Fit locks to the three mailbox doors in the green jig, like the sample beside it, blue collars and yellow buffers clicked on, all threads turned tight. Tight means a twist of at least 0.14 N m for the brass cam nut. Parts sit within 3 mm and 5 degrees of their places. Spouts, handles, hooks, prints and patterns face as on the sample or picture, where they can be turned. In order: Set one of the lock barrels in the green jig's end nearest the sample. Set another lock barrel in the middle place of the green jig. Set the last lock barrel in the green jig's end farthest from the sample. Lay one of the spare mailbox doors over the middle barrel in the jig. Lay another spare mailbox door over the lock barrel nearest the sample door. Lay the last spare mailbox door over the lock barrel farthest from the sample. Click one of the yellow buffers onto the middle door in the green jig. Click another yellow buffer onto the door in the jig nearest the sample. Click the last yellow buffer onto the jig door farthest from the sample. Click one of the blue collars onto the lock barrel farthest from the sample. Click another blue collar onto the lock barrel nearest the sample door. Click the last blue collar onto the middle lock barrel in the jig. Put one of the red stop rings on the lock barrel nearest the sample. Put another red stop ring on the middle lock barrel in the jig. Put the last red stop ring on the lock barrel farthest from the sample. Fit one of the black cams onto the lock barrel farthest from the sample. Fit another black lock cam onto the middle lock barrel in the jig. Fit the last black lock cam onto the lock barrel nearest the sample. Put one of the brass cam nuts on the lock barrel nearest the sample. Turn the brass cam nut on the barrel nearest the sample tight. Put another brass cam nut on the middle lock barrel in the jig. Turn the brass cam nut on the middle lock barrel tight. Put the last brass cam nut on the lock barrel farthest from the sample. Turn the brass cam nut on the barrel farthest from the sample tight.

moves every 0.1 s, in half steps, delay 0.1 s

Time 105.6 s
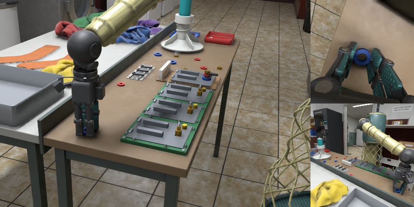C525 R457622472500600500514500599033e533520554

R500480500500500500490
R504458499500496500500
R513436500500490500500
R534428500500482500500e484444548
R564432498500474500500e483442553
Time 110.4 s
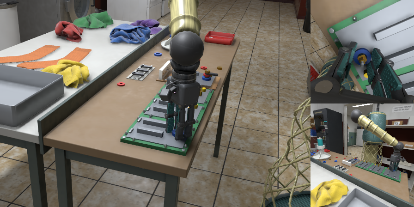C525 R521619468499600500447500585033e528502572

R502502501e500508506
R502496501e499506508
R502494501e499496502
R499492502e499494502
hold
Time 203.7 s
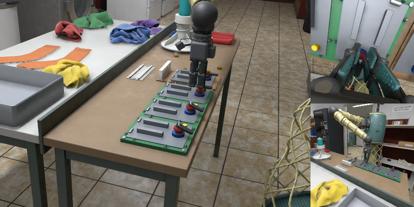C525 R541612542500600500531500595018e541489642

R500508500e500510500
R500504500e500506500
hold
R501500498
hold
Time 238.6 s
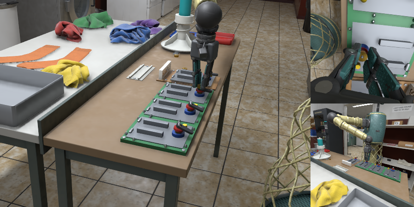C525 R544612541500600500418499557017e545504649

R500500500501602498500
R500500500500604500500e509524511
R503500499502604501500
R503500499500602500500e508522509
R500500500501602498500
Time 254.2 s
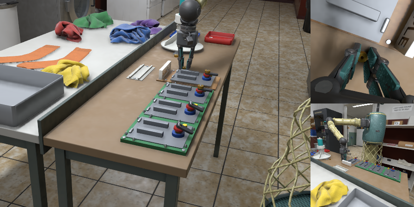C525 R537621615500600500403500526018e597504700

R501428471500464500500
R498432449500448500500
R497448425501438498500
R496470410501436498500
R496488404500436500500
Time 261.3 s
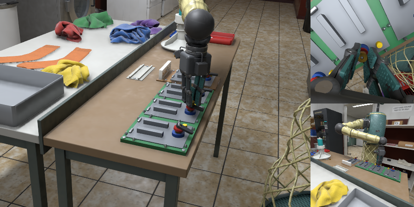C525 R533612504500600500593500537017e537531622

hold
hold
R500500500
R500498500498494499500
R500498500500472500500
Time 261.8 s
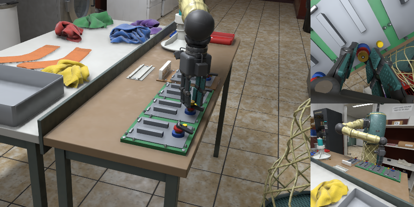C525 R533612504500600500593500537029e537531621

R500498500500446500500e496488499
R501498498500420500500
R502500501500404500500e493478496
R500498500498398499500e495480496
R500500500498398499500e495480496
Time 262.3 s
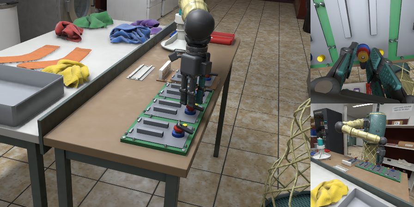C525 R533612504500600500557500582029e535527620

R500500500500398500500e493476496
R500498500500398500500e494478494
R501498498500396500500
R500498500500398500500e494476494
R500498500500398500500
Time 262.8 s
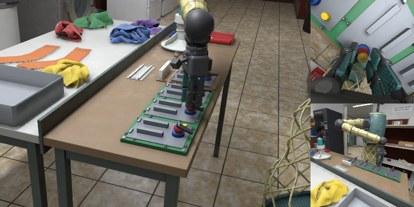C525 R533612504500600500464500593029e534520619

R502500501498396499500e496480494
R501498498498396499500e496484492
R502500501500398500500e496484492
R500498500500398500500e496480494
R501500498500396500500
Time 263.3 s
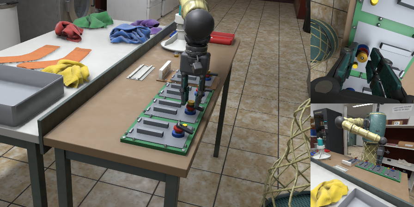C525 R533611504500600500403500522029e532515617

R500500500500398500500e496480494
R500498500498398499500
R502500501500398500500e497482497
R498498499499396502500e497484495
R500500500500396500500e497486495
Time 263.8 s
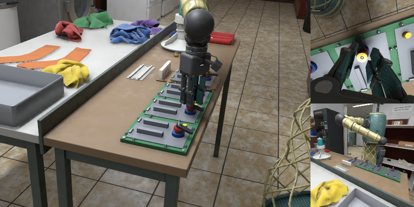C525 R533611504500600500427500432029e531509615

R500498500500396500500
R500498500500398500500e497480491
R501498498498398499500e498484493
R503500499498398499500e498486493
R500500500500396500500e498488493
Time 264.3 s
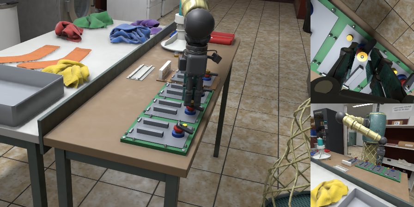C525 R532611504500600500517500401029e530504613

R500498500500398500500
R500498500500410500500e498484493
R500500500500428500500
R500500500500456500500
hold
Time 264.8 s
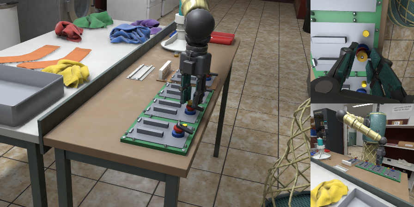C525 R533611504500600500586500449029e530500611

R503500499500498500500
hold
R500500500500500500471
hold
hold
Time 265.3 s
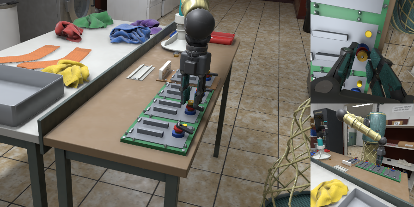C525 R533611504500600500590500456028e530499611

hold
R501498498500502500500
R501498498500522500500e501512503
R500498500500550500500
R500498500500574500500e502512507
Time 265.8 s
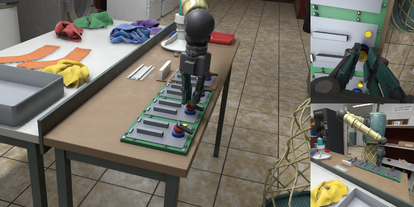C525 R533611504500600500587500450017e530500611

R501498498500592500500e502514507
R501498498500602500500e503516511
R501500498500604500500e503516511
R501500498500602500500e503520509
R501498496500602500500e503518505
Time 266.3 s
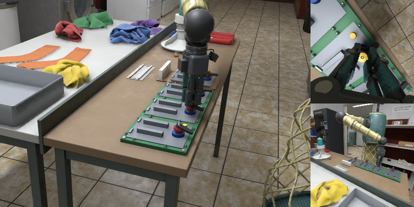C525 R532611504500600500519500402017e530504613

R501498496500604500500e503520509
R501498498500604500500
R501500498499604502500e503516509
R501500498500602500500e504522512
R501500498500602500500e504522512
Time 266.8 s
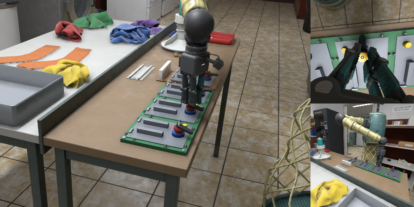C525 R532611504500600501429500430017e531508615

R501498498500604500500e504518512
R501498496500602500500e504518508
R501500498500602500500e505522510
R501500498500602500500e505522510
R501500498500604500500e505520510
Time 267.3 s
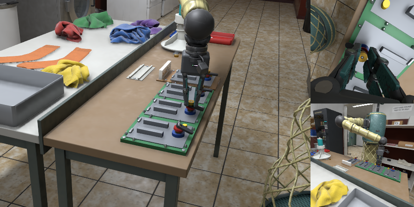C525 R532611504500600501402500520017e532514617

R501498498499604502500e506522508
R501498498500604500500
R501500498498602499500e506520508
R501500498500604500500e507526511
R501498498500604500500e508528509
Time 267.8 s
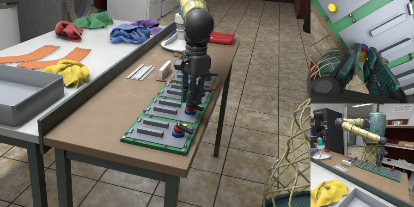C525 R532611504500600501462500593017e533519619

R501498496500604500500e508526509
R501498496499602502500
R501500498499602502500e508524509
R501500498497602501500
R501500498497592501500e510526509
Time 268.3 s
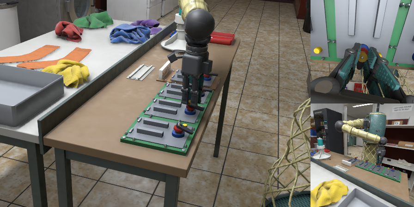C525 R533611504500600501556499583017e535526620

R501498496498576499500
R501498496498550499500
R501498498500522500500
hold
hold
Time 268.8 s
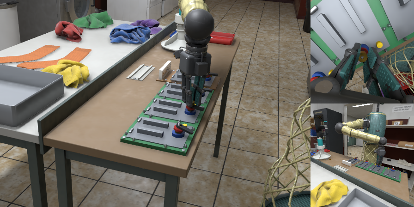C525 R533612504500600501593500537017e536530621

R501498498497500501512
hold
hold
hold
R500500500500492500500e501506496
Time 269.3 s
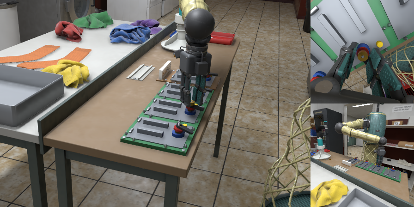C525 R532611504500600500593500537029e537530622

R500500500500470500500e499500496
R500500500500444500500
R500500500500418500500e493478496
R502500501500404500500e494480494
R500498500500398500500e494480494
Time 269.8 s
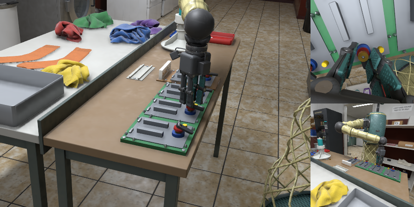C525 R532611504500600500571500571029e536527621

R500498500500398500500
R502500501500398500500e494478494
R501498498500396500500e495482496
R500498500500396500500
R500498500500398500500e494476494
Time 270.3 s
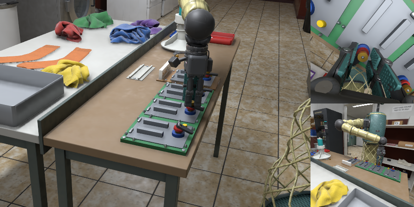C525 R533611504500600500481500598029e534521619

R501500498500398500500e496482494
R500500500500396500500e496480494
R500498500500396500500e495476496
R502500501500396500500e496480494
R501498498500396500500e495480490
